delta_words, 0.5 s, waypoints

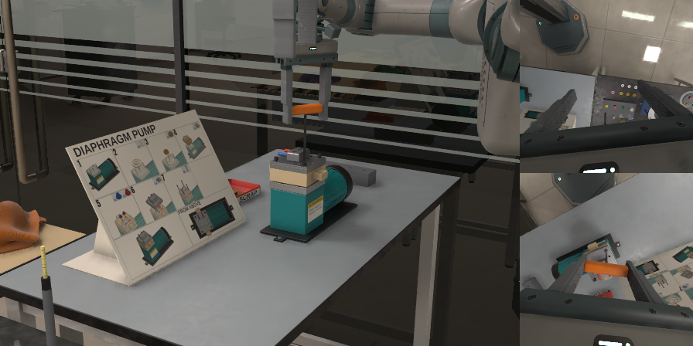R 100 354 1564, -1 100 0, -90 -1 -44, 79. L 46 108 903, 0 100 0, -25 0 -97, 128. Base. Camera 640, 0 30 96, 100 0 0

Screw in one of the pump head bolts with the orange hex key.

R down 6 tipaway 1 ccw 30 close 10 L right 0 tipaway 0 B500500500
